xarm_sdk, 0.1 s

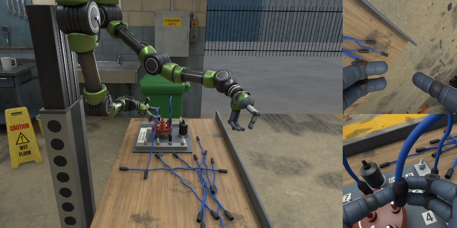R 350 232 172, 88 -16 -45, -22 -97 -10, 10, tips 0 -13 127, 12 15 130, -12 13 130. L 703 -297 335, 14 -53 -83, 52 -68 52, 30, tips 0 24 130, 12 -23 131, -12 -23 131. Base. Camera 409 -1196 750, 1 93 -36, 100 0 1
right.set_servo_cartesian([349.9, 232.4, 171.5, -167.5, -62.9, -24.1])
right.set_gripper_position(68)
right.move_thumb(0.0, -13.4, 127.0)
right.move_index(11.5, 14.7, 130.1)
right.move_middle(-11.5, 13.0, 130.3)
left.set_servo_cartesian([702.8, -297.2, 335.1, 148.0, 10.6, 31.1])
left.set_gripper_position(202)
left.move_thumb(0.0, 24.1, 129.6)
left.move_index(11.5, -22.8, 130.9)
left.move_middle(-11.5, -23.2, 131.0)
base.move(0.0, 0.0, 0.0)

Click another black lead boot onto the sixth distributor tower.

right.set_servo_cartesian([394.2, 265.2, 167.5, -178.6, -64.3, -11.7])
right.set_gripper_position(0)
right.move_thumb(0.0, 4.5, 116.0)
right.move_index(11.5, -3.7, 117.8)
right.move_middle(-11.5, -4.4, 118.9)
left.set_servo_cartesian([703.1, -296.8, 335.0, 148.0, 10.6, 31.1])
left.set_gripper_position(200)
left.move_thumb(0.0, 24.6, 129.4)
left.move_index(11.5, -22.5, 130.8)
left.move_middle(-11.5, -23.3, 130.9)
base.move(0.1, 0.1, 0.0)
